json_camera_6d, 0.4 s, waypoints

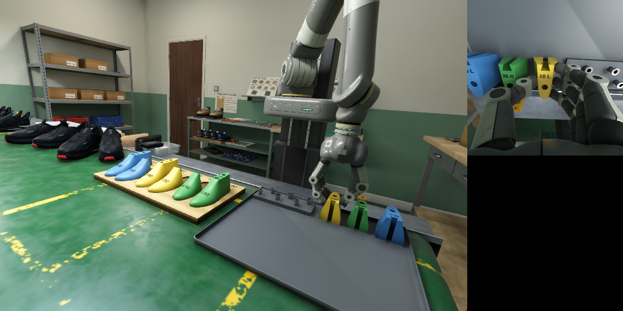R 284 115 613, -6 96 26, -85 -19 49, 25, tips 0 -25 175, 30 24 178, 0 24 178, -30 20 177. Base. Camera 317, 7 -96 -26
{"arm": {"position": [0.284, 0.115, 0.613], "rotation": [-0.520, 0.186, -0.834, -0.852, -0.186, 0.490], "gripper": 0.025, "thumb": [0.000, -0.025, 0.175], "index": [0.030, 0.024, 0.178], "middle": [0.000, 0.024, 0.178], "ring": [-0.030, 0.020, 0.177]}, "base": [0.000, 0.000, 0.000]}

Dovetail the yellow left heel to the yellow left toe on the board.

{"arm": {"position": [0.284, 0.094, 0.607], "rotation": [-0.520, 0.185, -0.834, -0.852, -0.185, 0.490], "gripper": 0.010, "thumb": [0.000, 0.003, 0.163], "index": [0.030, 0.009, 0.172], "middle": [0.000, 0.008, 0.173], "ring": [-0.030, 0.007, 0.172]}, "base": [0.000, 0.000, 0.000]}
